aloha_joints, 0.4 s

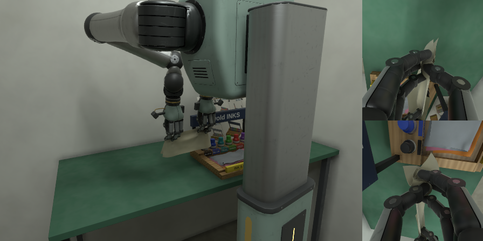R joints 97 21 -118 138 -71 -22 24, 330 -105 178, 15 0 -99, -99 0 -15, 0, tips 0 3 141, 23 2 144, 0 21 145, -23 -3 145. L joints 98 12 -117 134 -70 -20 27, 335 63 175, 16 0 -99, 99 -1 16, 0, tips 0 9 142, 23 5 143, 0 -9 146, -23 3 145. Torso joints 850. Base. Camera -442 536 490, 80 -54 -26, -57 -82 -3
[1.715, 0.218, -2.050, 2.334, -1.218, -0.343, 0.477, 0.00, 0.000, 0.009, 0.142, 0.023, 0.005, 0.143, 0.000, -0.009, 0.146, -0.023, 0.003, 0.145, 1.701, 0.368, -2.058, 2.417, -1.240, -0.382, 0.416, 0.00, 0.000, 0.003, 0.141, 0.023, 0.002, 0.144, 0.000, 0.021, 0.145, -0.023, -0.003, 0.145, 0.850, 0.000, 0.000, 0.000]

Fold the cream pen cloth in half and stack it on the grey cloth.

[1.715, 0.224, -2.052, 2.334, -1.217, -0.342, 0.470, 0.00, 0.000, 0.003, 0.139, 0.023, 0.006, 0.143, 0.000, -0.002, 0.144, -0.023, 0.007, 0.143, 1.700, 0.367, -2.059, 2.412, -1.241, -0.378, 0.415, 0.00, 0.000, 0.009, 0.137, 0.023, 0.002, 0.144, 0.000, 0.018, 0.144, -0.023, -0.008, 0.143, 0.850, -0.058, -0.102, -0.092]
